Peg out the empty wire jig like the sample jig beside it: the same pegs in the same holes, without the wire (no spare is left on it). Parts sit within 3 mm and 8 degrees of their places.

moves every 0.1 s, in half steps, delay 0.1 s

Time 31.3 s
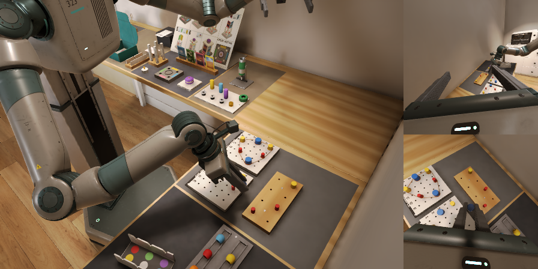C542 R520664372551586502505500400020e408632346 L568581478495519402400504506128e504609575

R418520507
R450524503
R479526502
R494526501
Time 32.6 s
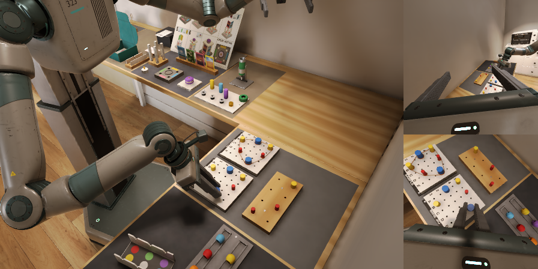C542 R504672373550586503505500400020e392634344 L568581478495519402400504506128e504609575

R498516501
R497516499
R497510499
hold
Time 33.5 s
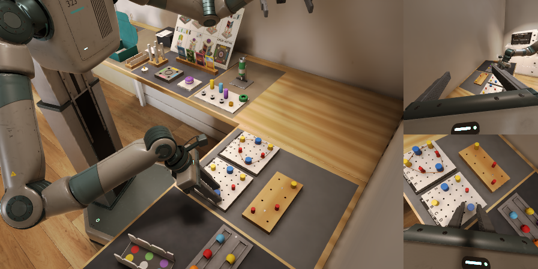C542 R504675374550586503505500400035e391635345 L568581478495519402400504506128e504609575

R497494499
R500478500
R504458498
R523450488
R544454473501502502500
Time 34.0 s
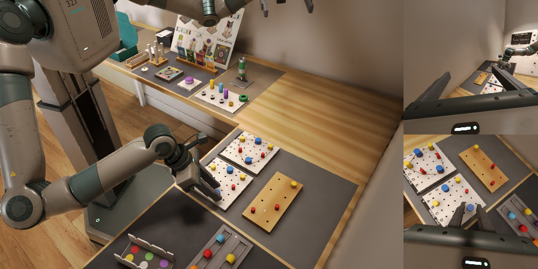C542 R504672373550586503505500400035e392634344 L568581478495519402400504506128e504609575

R571468454
R588482443499502503500
R594498438499502503500
R588510443499504503500
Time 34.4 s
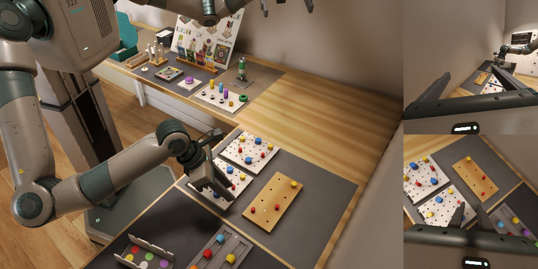C542 R515666367549587503504500400035e403630343 L568581478495519402400504506128e504609575

R564524458
R537534476
R514538488
R503534496
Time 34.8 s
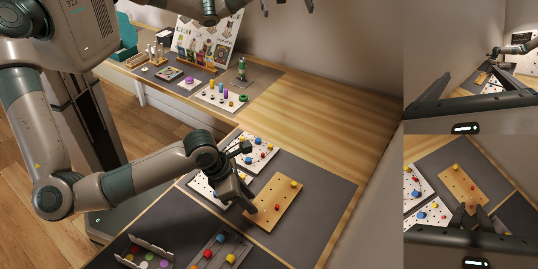C542 R528670359548588502503500400035e413628345 L568581478495519402400504506128e504609575

R499524498
hold
hold
R497498499
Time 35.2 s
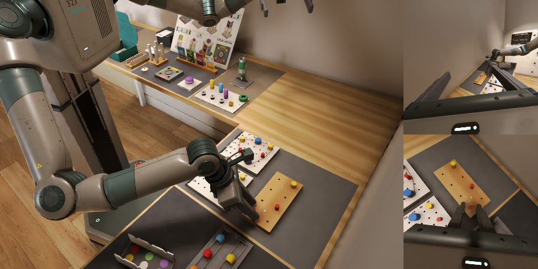C542 R529675358548588502503500400035e413629346 L568581478495519402400504506128e504609575

hold
R497498499500500500464
R497498499
hold
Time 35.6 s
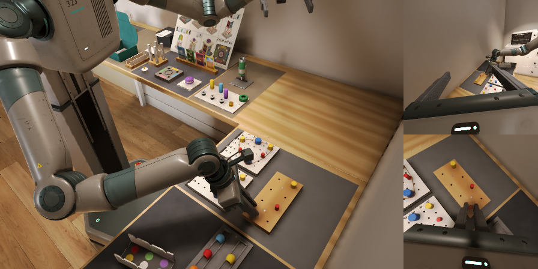C542 R529675358548588501503500400011e413629346 L568581478495519402400504506128e504609575

hold
R497494499
R496476500
R491456505e507494496
R472444524
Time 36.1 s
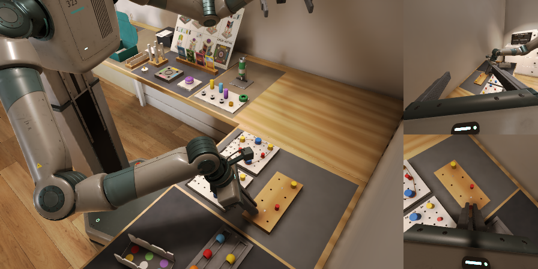C542 R529673358548588501503500400010e413629346 L568581478495519402400504506128e504609575

R450448546
R425464568
R410480583
R402494589
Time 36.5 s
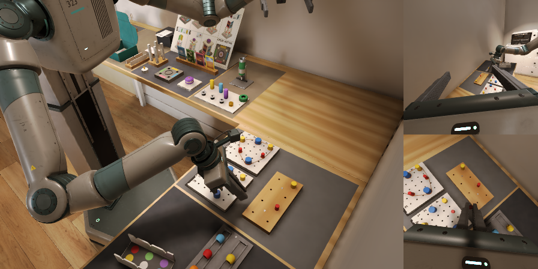C542 R522665365549587501503500400010e409630345 L568581478495519402400504506128e504609575

R402502589
R410508583
R423514569
R448520547
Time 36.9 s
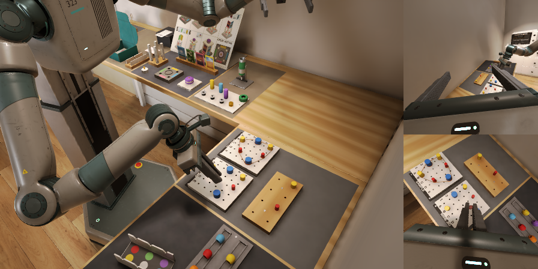C542 R503665382549587501503500400010e399635346 L568581478495519402400504506128e504609575

R471526526
R489528510
R496524502
R497516499
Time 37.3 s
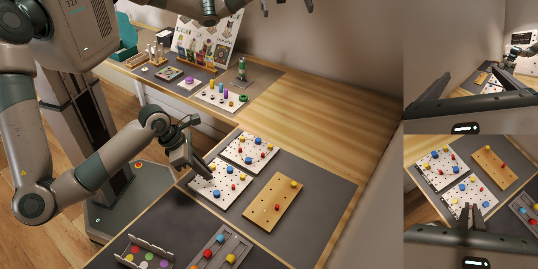C542 R498670387548588501503500400010e395638348 L568581478495519402400504506128e504609575

hold
hold
hold
R499502498
R500508500
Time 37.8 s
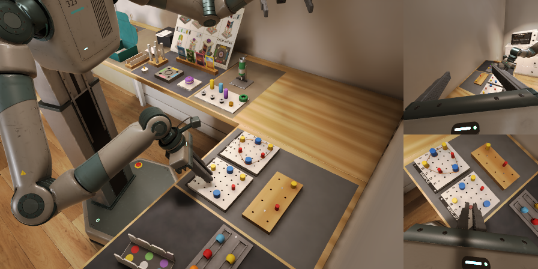C542 R498671387548588501503500400010e394638349 L568581478495519402400504506128e504609575

R498512501
R498516501
R497516499
R497516499
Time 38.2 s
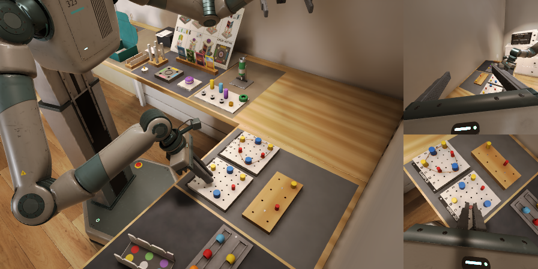C542 R498673387548588501503500400010e393639349 L568581478495519402400504506128e504609575

R497510499
hold
hold
hold
